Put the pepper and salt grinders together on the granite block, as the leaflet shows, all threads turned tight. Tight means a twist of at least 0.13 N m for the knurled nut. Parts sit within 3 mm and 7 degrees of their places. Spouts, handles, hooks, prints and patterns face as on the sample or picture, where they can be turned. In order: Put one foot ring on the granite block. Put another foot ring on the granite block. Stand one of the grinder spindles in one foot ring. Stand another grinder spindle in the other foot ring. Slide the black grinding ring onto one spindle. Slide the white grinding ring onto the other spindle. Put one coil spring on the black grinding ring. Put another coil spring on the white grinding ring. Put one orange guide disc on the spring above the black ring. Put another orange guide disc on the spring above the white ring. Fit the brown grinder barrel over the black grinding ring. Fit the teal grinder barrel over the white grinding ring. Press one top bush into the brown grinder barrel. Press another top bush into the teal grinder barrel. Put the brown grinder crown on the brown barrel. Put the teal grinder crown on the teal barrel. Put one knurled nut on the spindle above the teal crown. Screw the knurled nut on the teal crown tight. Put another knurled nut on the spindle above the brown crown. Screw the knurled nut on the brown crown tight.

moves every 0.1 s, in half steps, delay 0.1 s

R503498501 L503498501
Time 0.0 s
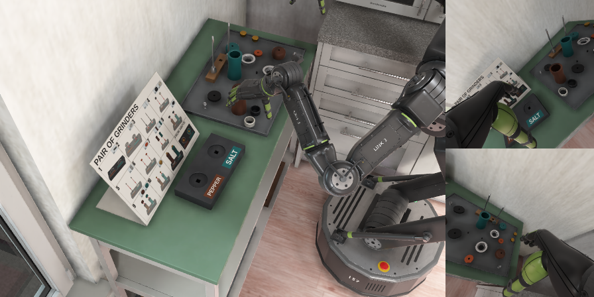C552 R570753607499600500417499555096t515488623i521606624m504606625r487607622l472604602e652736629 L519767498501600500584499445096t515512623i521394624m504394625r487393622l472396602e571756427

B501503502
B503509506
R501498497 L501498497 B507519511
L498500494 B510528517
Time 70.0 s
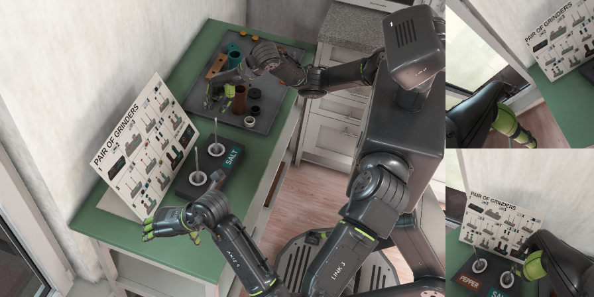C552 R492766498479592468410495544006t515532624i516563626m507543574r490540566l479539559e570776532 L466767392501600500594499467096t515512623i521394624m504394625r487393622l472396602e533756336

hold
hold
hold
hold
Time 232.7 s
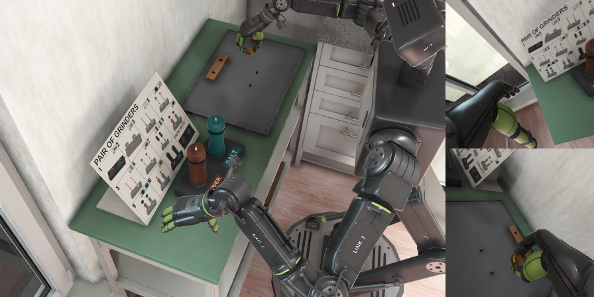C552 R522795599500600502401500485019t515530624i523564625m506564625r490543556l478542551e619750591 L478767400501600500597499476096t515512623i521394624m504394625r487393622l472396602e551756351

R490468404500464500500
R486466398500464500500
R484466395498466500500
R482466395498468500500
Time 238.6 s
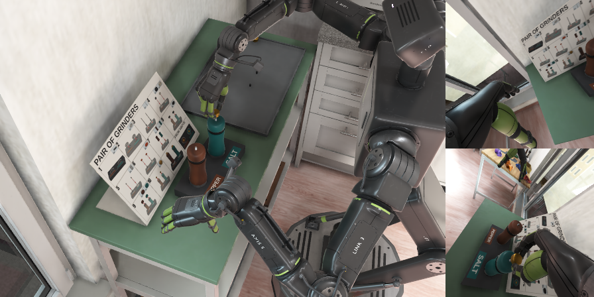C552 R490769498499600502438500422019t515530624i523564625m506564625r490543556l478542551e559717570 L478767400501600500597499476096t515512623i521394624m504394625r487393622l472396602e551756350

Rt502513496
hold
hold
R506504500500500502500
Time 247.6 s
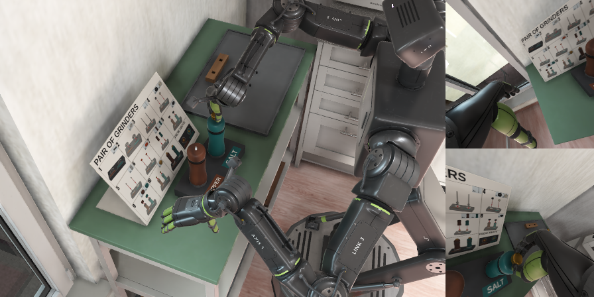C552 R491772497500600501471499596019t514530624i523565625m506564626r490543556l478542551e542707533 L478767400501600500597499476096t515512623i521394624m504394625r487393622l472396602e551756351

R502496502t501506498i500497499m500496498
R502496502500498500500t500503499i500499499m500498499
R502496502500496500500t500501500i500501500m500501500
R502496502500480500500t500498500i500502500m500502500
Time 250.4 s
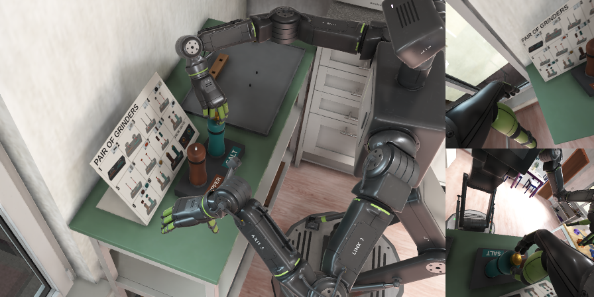C552 R491772497499600499560500420033t515523624i524570626m507571626r490540566l479539559e543725542 L478767400501600500597499476096t515512623i521394624m504394625r487393622l472396602e551756350

hold
hold
R500498502502504502500t500505500i500493500m500494500
R500498502502506502500
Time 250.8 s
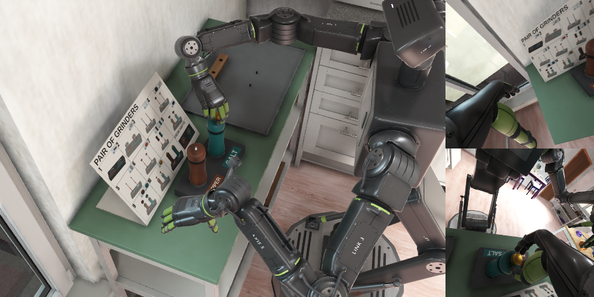C552 R491772497499600500560501420032t515523624i524570626m507571626r490540566l479539559e542725541 L478767400501600500597499476096t515512623i521394624m504394625r487393622l472396602e551756351

R502498504500506500500t500505500m500494499
R504498504498510500500t500501500i500497499m500498499
R504498502500528502500t501506499i499495499m500497499r500500499l500500499e509496532
R504498502500550502500t501511497i499493498m499495498r500500497l501500497
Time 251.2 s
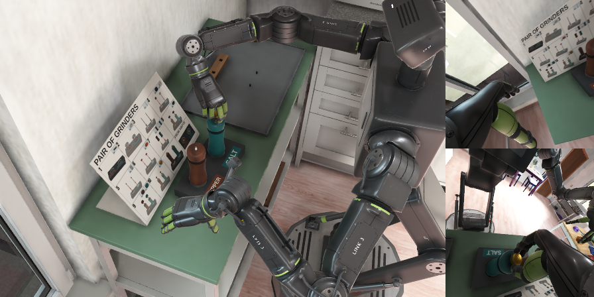C552 R490772497499600500553501415022t514527625i524564626m507565625r490540566l479539559e543725543 L478767400501600500597499476096t515512623i521394624m504394625r487393622l472396602e551756350

R504498502500572502500t502514496i499492498m499494498
R504498504500588502500t502512496m500495498r500500497l501501497e545494582
R504498502498594502500t503512497i499491498m500494499r500500497
R502498502498596502500r500500497l500500498e546468562
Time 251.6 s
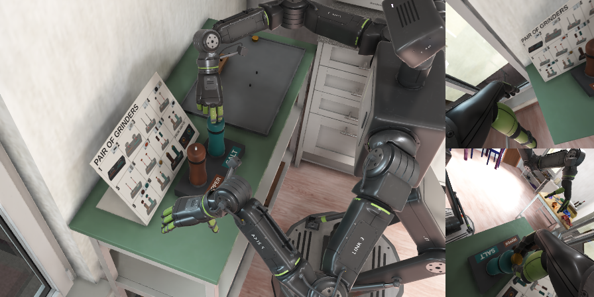C552 R490772498498600502499502400019t514529624i524563626m506563625r490540563l479539556e550724559 L478767400501600500597499476096t515512623i521394624m504394625r487393622l472396602e551756350

R502498500498586502500m500495498r500500497l500500498e536448541
R504498502498576502500t503510498i498493498m500496499r500500497l500501498
R502498502500572500500t503507498i499496498m500499499l500501498
R502498502500570500500t502505499r500501498
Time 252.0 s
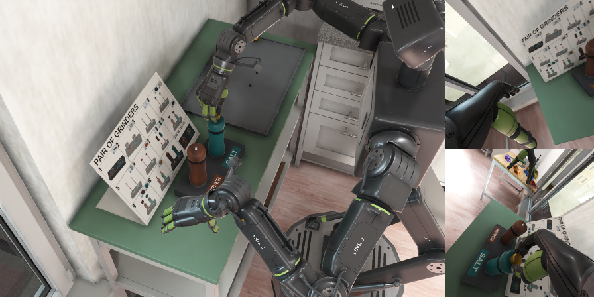C552 R490772498498600502441500419019t514528624i524562626m506563625r490540559l479540553e559715569 L478767400501600500597499476096t515512623i521394624m504394625r487393622l472396602e550756351

R504498500500568502500t502504499i499497499m500500499r499502500l500501500e502460492
R504498500498570502500t502506499i499496499m500498499l500500501e494500494
R502498500498580500500t502510498i499494499m500496499e481528487
R502496500500588500500t503513497i499491498m500494499r500501499l500500499
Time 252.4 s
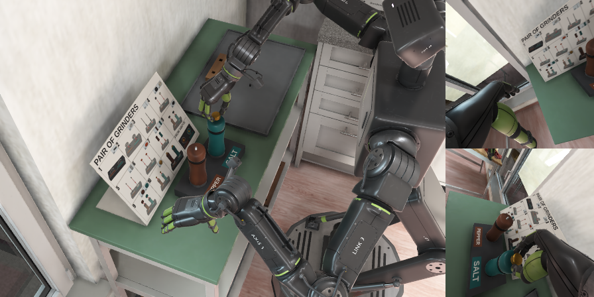C552 R491772498498600502408499460020t514528624i524563626m506563625r490542559l478541553e559708568 L478767400501600500597499476096t515512623i521394624m504394625r487393622l472396602e551756350

R502496500500594502500r500501498
R500496500500596502500t502511498i498493498m500496499l500501498
R500496500500598502500t502508498i498494498m500497498r500500498
R502496500500598502500t502506499i499495499m500498499r500500499e457496420
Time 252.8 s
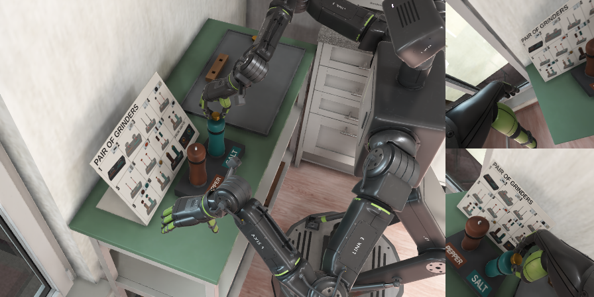C552 R490772497499600501404499529019t514528624i524563626m507563625r490543557l478541551e552710559 L478767400501600500597499476096t515512623i521394624m504394625r487393622l472396602e551756351

R502498500500596500500t502505499i499496499m500499499r500500501l501500501e461494413
R502496500500596500500t502504499i499497499r500499503l501499502
R504496500500594500500t502503500m500499500r500499503l501499503e471512421
R504498500500584500500m500499500r500499503l500499503
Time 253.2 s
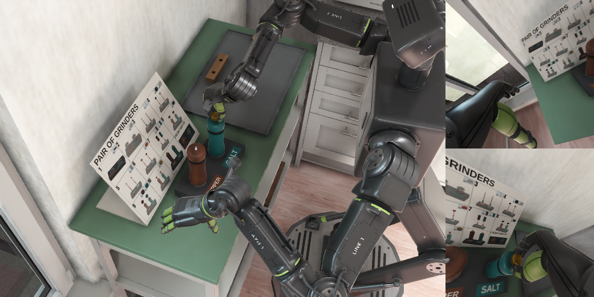C552 R491772497499600501448499585021t514528624i524563626m507563625r490542558l479541553e544710542 L478767400501600500597499476096t515512623i521394624m504394625r487393622l472396602e551756351

R502496502500562500500t502503499r500499503l500499503e486496442
R504496502500540500500t502503499i500497499
R504496502500520500500r500500502l501500502
Rt502504499r500500501
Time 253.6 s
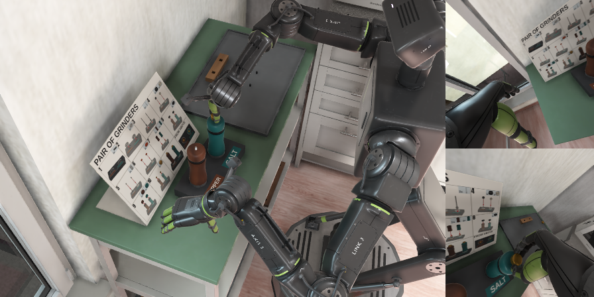C552 R491772497500600501487499599021t515527624i524563626m507563625r490541562l478540556e541710531 L478767400501600500597499476096t515512623i521394624m504394625r487393622l472396602e551756351

Rt502506499m500498499
Ri499496499r500500499l500500499
Rt501504499i499497499m500499499
R502498500500496500500t500501500i500499500m500499500r500500499l501500500
R502496502500488500500t500498500i500502500m500502500r500500501l500500501
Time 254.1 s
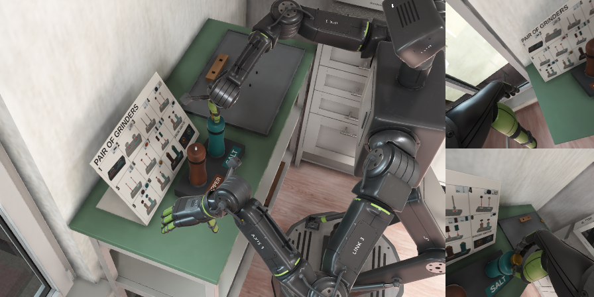C552 R491772497500600501488499599021t515527624i524563626m507564625r490541562l479540556e541711530 L478767400501600500597499476096t515512623i521394624m504394625r487393622l472396602e551756351

R502494502500468500500t500496500i500504500m500504500e507484518
R502494504500446500500t500494500i500508500m500507500
R504494504500424500500t500496500r500500502l500500501
R504496504500410500500t501499500i500503499e527478569
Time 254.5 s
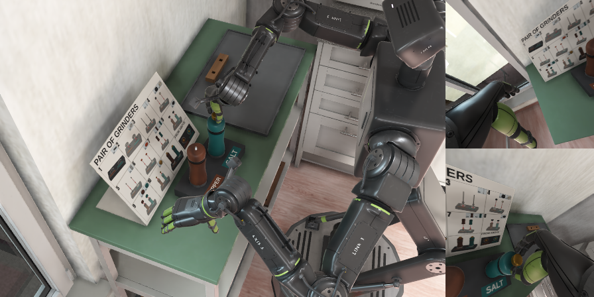C552 R490772497500600501458499591032t514523624i524570626m507569625r490541563l478540557e542708535 L478767400501600500597499476096t515512623i521394624m504394625r487393622l472396602e551756351

R504498502500404500500r500500502l500500501
R502498502500404498500i499500500l501500501
R502498502500404498500r500499501e539496575
R502498502500404500500r500499501l500500501
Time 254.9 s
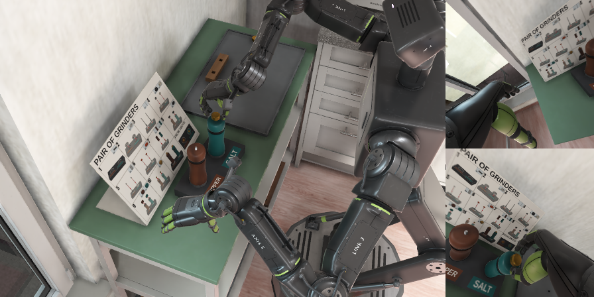C552 R490771497499600502408499539034t515522624i524571625m507571625r490541565l479540558e549705551 L478767400501600500597499476096t515512623i521394624m504394625r487393622l472396602e551756351

R504498502500404500500l500499501
R502500504498408498500e536514555
R500498504498418498500e527502535
R500498502498426500500
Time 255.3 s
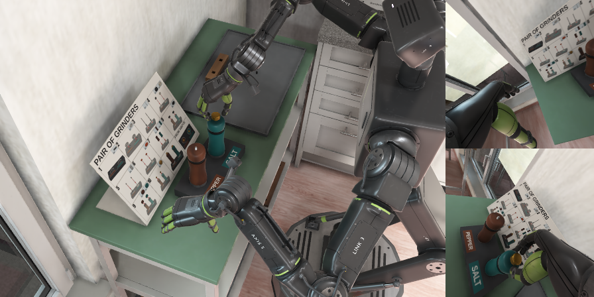C552 R491771498499600502405499470034t515522624i523571626m507571625r490540566l479539559e557706565 L478767400501600500597499476096t515512623i521394624m504394625r487393622l472396602e551756351

R500498502500432500500
R500498504500434500500
R502498502500432500500e494554506
R502500502500428498500
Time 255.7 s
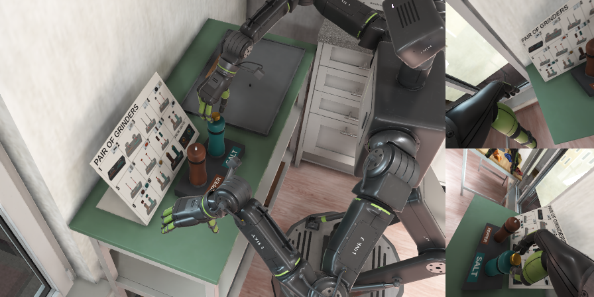C552 R490771498498600502432500427034t515522624i523571626m507571625r490540566l479539559e560710569 L478767400501600500597499476096t515512623i521394624m504394625r487393622l472396602e551756350

R502500502500424498500
R502498500500418500500
R504498500500410500500
R504498500500406500500
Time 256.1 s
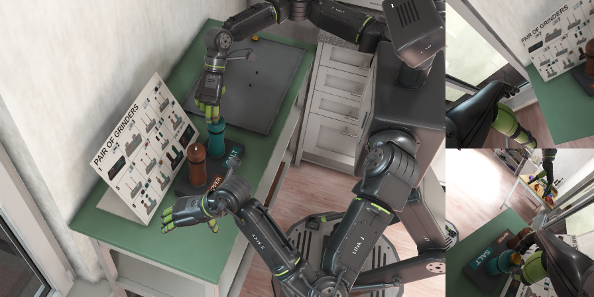C552 R490772498498600502484501401034t515522624i523571626m507571625r490540566l479539559e555722565 L478767400501600500597499476096t515512623i521394624m504394625r487393622l472396602e551756350

R502500500500408500500e451508416
R502500502500416500500
R502500502500434500500
R504500502500456500500
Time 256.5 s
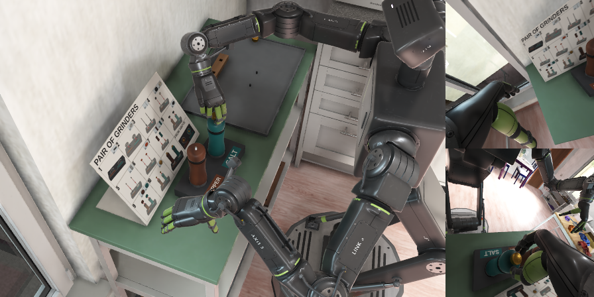C552 R490772497498600500548501412034t515522624i523571626m507571625r490540566l479539559e545725549 L478767400501600500597499476096t515512623i521394624m504394625r487393622l472396602e551756350

R504500504502478500500
hold
hold
hold
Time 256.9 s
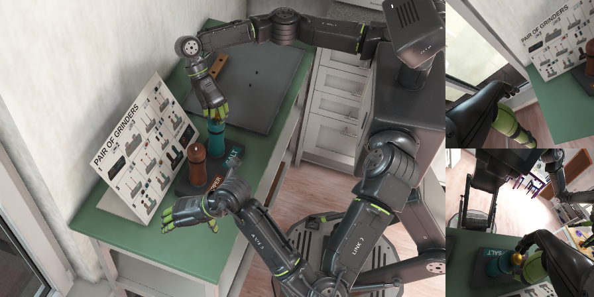C552 R490772498499600500560501420034t515522624i523571626m507571625r490540566l479539559e542725541 L478767400501600500597499476096t515512623i521394624m504394625r487393622l472396602e551756350

R502500502500502500500t500505500i500494500m500495500
R504500500500504500500
R504498502500506500500t500505500i500494500m500495500
R504498502500510502500t500504500m500496500
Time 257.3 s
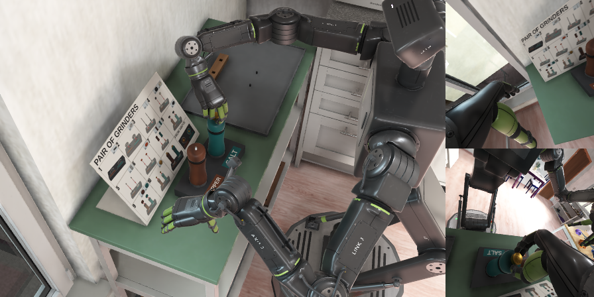C552 R490773497499600500558501419025t515527624i523566626m507567625r490540566l479539559e543725542 L478767400501600500597499476096t515512623i521394624m504394625r487393622l472396602e551756351

R504498502500528502500t500504499i500496499m500498499
R504498502500550500500t500508498i500495498m499497498r500500497l500501498e524496555
R502498504500572502500t501510497i499494498m499496498l501500497
R502498504500588502500r500500497l501501497
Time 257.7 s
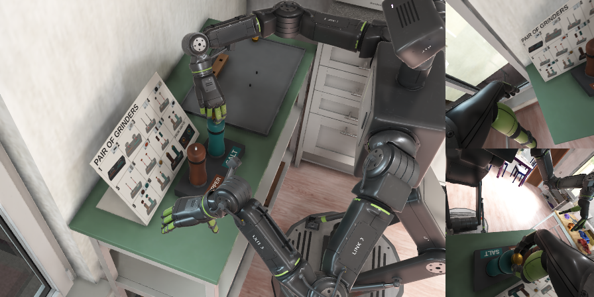C552 R490773498498600501534502406020t514529624i524564625m506564625r490540564l478539558e546725549 L478767400501600500597499476096t515512623i521394624m504394625r487393622l472396602e551756350

R504498502498596502500t502511497i499494498m500495498r500500497l501501498
R504496502498596502500t503512497i499493498m500494498r500500497l501500498e546472564
R504496500498586502500r500500497l500500498e536448543
R502498500498576502500r500500497l500500498
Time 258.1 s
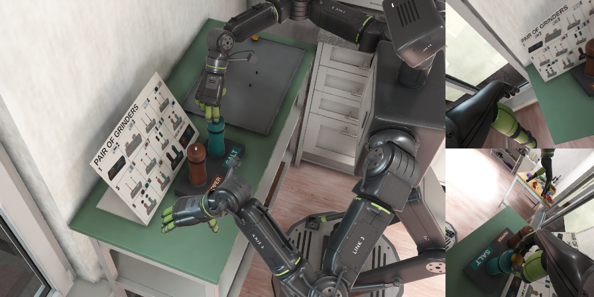C552 R490772498498600502465501406019t515530624i524564625m506564624r490540561l479540555e556722566 L478767400501600500597499476096t515512623i521394624m504394625r487393622l472396602e551756350

R502496502500572502500l500500498
R502496502500570502500r500501498l500501498
R502496500498568502500e501444486
R502496500498568500500
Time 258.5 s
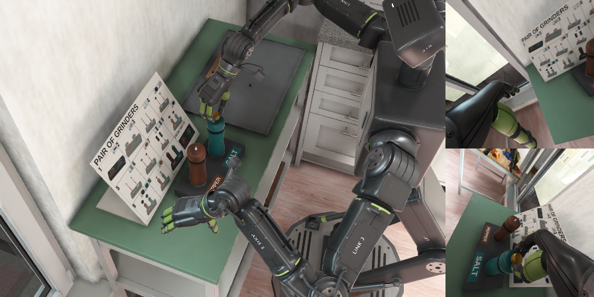C552 R490772498498600502422500437019t515530624i524564625m506564624r490540558l479541552e560710569 L478767400501600500597499476096t515512623i521394624m504394625r487393622l472396602e551756350

R502496500498572500500m500496498r499501499l500501499e487464470
R502496502500576502500
R502496500500582502500
R502496500498592502500t501512497r500501499e464486439
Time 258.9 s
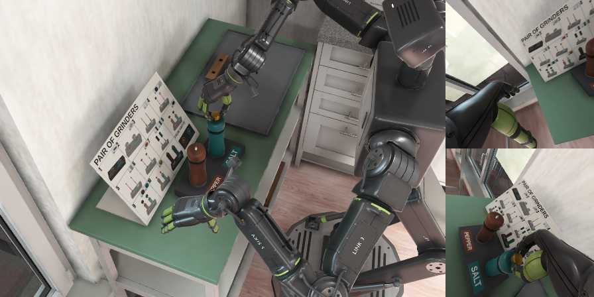C552 R491772498498600502401499487019t515530624i524564625m506564624r490541557l478542551e557702563 L478767400501600500597499476096t515512623i521394624m504394625r487393622l472396602e551756350

R502496500498596502500
R502496500500598500500
R502496500500598500500e461506419
R502496500500598500500
